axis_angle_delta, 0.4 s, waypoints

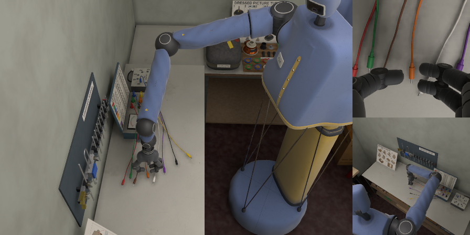R 833 26 841, 10 0 -99, -99 6 -10, 22, tips 0 -23 158, 15 21 160, -15 22 160. Base. Camera 898 1048 2503, -14 -62 -77, -97 24 -2

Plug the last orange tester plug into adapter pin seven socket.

position: 0.1 -0.4 -3.6; rotation: 0.03 -0.89 0.45 3.4; gripper: 2.2; thumb: 0.0 0.0 0.0; index: 0.0 0.0 0.0; middle: 0.0 0.1 0.0
base: 0.0 0.0 0.0
